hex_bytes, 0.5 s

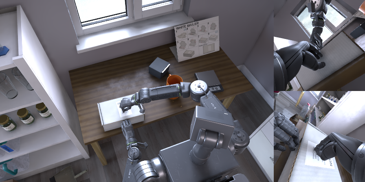R -118 1164 667, -21 98 1, -98 -21 4, 0, tips 12 38 100, 20 42 105, 3 39 103, -10 43 102, -23 44 92. L -93 1199 590, -23 57 79, 16 82 -55, 18, tips 13 -24 104, 18 -54 105, 4 -55 105, -10 -54 102, -23 -56 92. Base. Camera 1261, -3 82 57, 100 3 0

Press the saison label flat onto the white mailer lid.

8E47B07FC800800800FEB800800800800800800800800800800800800800800800800800800800800800C75800800800800800800800800800800800800800800800800800800
